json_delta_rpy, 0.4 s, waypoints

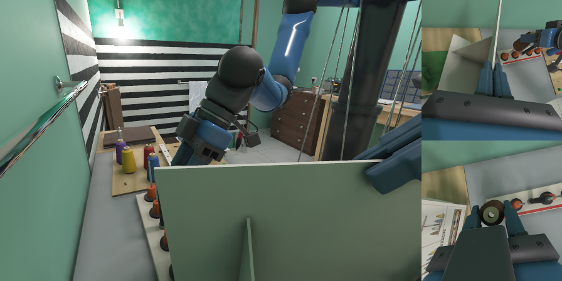R 730 -129 238, 48 -21 -85, -41 -91 0, 43. L 711 133 353, 41 -60 -69, -70 -69 18, 7. Base. Camera 937 132 443, -70 -62 -36, -67 74 2

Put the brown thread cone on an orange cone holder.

{"right": {"position": {"x": 0.0, "y": -1.4, "z": -83.4}, "grip": 0.36}, "left": {"position": {"x": -0.6, "y": 0.0, "z": 1.0}, "grip": 0.00}}
